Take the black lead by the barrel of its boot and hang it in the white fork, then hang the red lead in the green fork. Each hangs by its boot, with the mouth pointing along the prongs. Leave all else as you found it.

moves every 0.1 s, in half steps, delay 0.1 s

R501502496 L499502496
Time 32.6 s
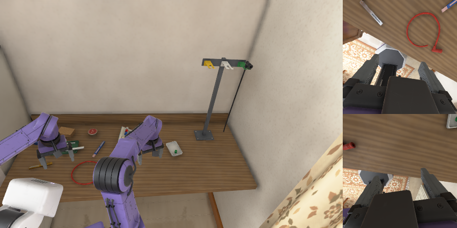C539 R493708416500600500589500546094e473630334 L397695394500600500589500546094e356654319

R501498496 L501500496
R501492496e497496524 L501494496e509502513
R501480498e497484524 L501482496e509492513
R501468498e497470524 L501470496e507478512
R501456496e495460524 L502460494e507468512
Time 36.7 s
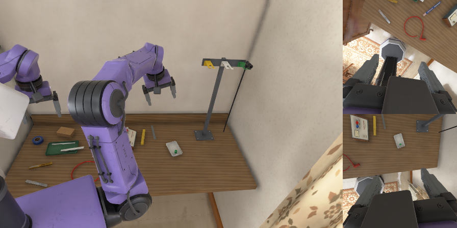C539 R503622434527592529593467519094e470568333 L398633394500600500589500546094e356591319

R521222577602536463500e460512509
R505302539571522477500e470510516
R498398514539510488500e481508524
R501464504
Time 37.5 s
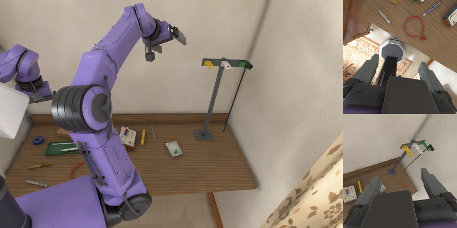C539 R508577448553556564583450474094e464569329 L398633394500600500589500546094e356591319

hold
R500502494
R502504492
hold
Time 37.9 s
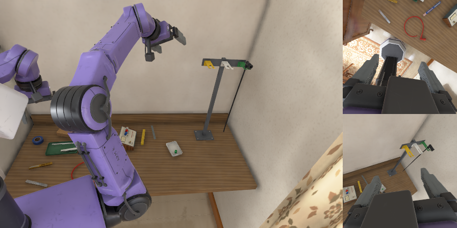C539 R507577448554556563583450474094e463569329 L397632394500600500589500546094e356591319

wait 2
R500496492
B500500495
B500500484
B500500469
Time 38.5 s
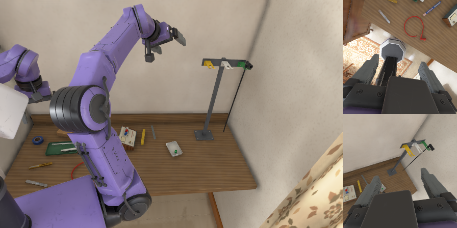C539 R508578447554556563583450474094e463569329 L398632394500600500589500545094e356591319

R508498494502500501500 L506502495 B500500454
R512500493 B500500441
B500500431
R509498490 L506502495 B500500424
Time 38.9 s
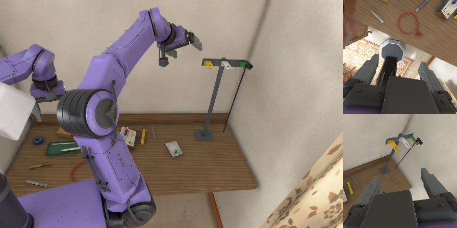C539 R526578438561556557579450465094e468569325 L411632398500600500594500535094e361591328

B500500421
L502504494 B499500421
B499500424
B500500429
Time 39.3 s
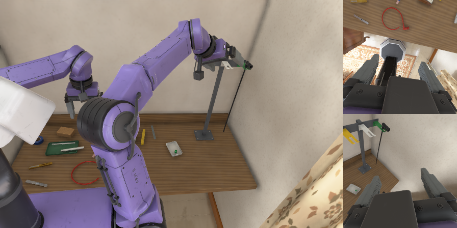C539 R559578416572556542570450449094e478569318 L438632402500600500599500514094e374591344

B500500437
R495492494 B500500447
L494504498 B499500457
R496492493 L495502494 B499500474
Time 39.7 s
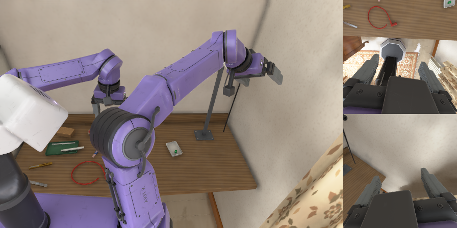C539 R581578393578556529560450437094e484569311 L459633400500600500600500496094e387591354

B502500490
R492492491 L492500493 B514501500
B530501503
L493508510 B543501501
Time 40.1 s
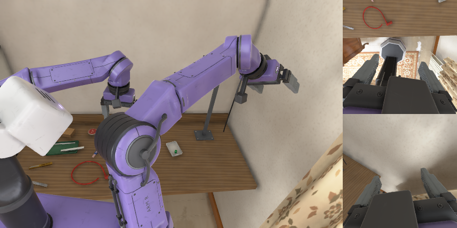C539 R586578385579556526557450434094e485569310 L465632398500600501600500492094e390591358

B546500496
B539500497
R506496487 B524500499
B508500506
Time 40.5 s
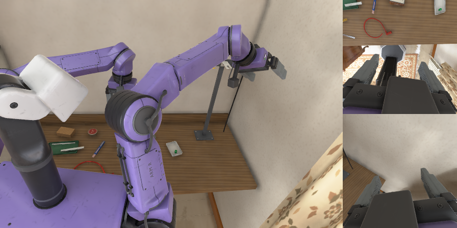C539 R587579407579556525556449435094e487569326 L466633419500600499600500492094e391591375

B500500517
B499500535
R489480482 L491498489 B500500551
R492496512 L492510512 B500500564
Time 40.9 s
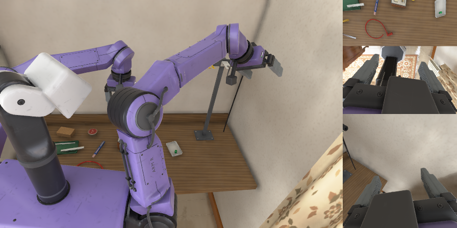C539 R584578409578556528559450437094e486569330 L462632417500600501600500495094e388591375

B500500572
R498500508 B500501576
B500501576
B500501572
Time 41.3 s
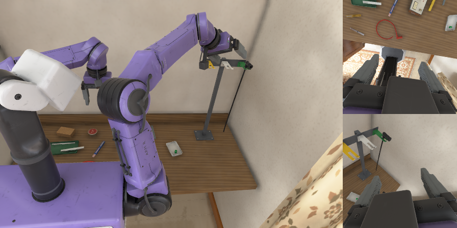C539 R559578439571556543570450449094e479569338 L438633423500600499599500515094e375591364

B500501565
B500501553
B500501539
R506504500 B500501522
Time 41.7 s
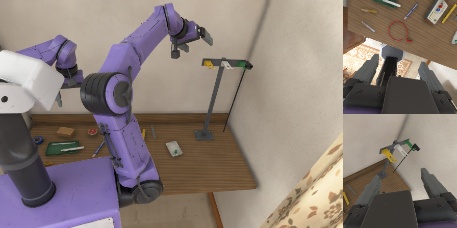C539 R531577456562555555578450462094e471569345 L415632418500600500595500532094e364591351

R509500492 L506502493
R510498486 L507500490
hold
hold
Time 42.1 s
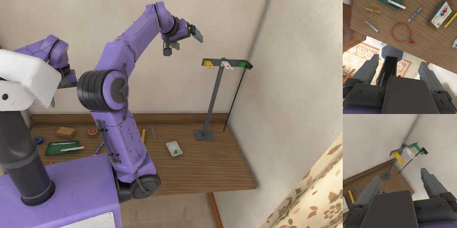C539 R526577460560555558579450466094e470569346 L411632418500600500593500536094e362591348

hold
hold
hold
hold
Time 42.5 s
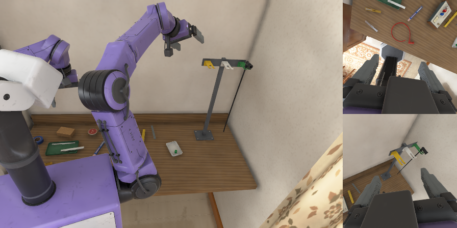C539 R526578460560556557579450466094e470569346 L411632418500600500593500536094e362591348

hold
hold
hold
hold
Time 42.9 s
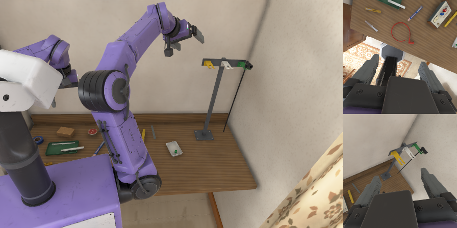C539 R526578460560556557579450466094e470569346 L412632418500600500593500536094e363591348

R501502496500500500500 B500500500
R506502495
R516500501499500504500
R531496507500500508500
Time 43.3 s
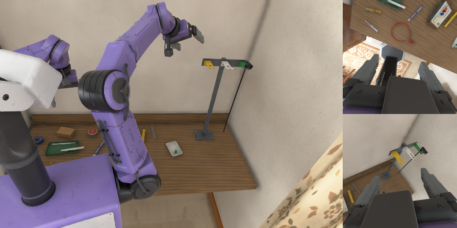C539 R526578460560556557579450466094e470569346 L411632418500600500593500536094e363591348

R552494515499500512500
R574496519497500516500
R598500520496502520500e599500577
R622506519497504524500e616508580
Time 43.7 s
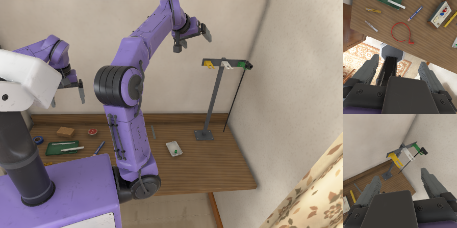C539 R535576462556561557583456466094e477567350 L411632418500600500593500536094e362591348

R642516512497506526500e628518581
R660528503497506526500e630532582
R671542491497508526500e631546578
R675556480497510526500e628560575
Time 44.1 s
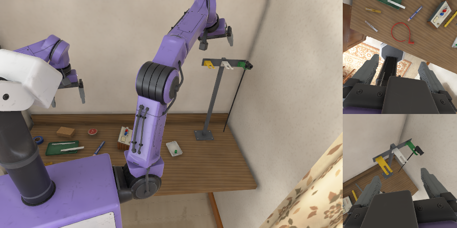C539 R559579465547570553588468465094e499568358 L411632418500600500593500536094e362591348

R672570469497514524500e620568568
R661578461498514522500
R643582454496514520500
R620578454496512515500
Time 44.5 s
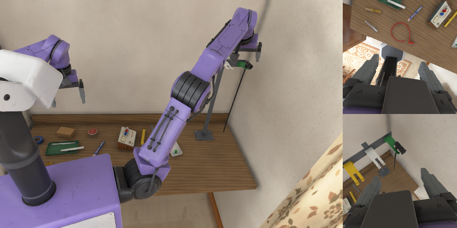C539 R589590461539578548589481459094e521577365 L412632418500600500593500536094e362591348

R592568456497510512500
R563550464498508508500
R534530477
hold
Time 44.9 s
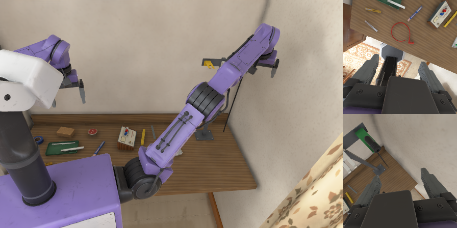C539 R605601455536582545588487454094e533586368 L412632418500600500593500536094e362591348

R500506492
hold
hold
hold
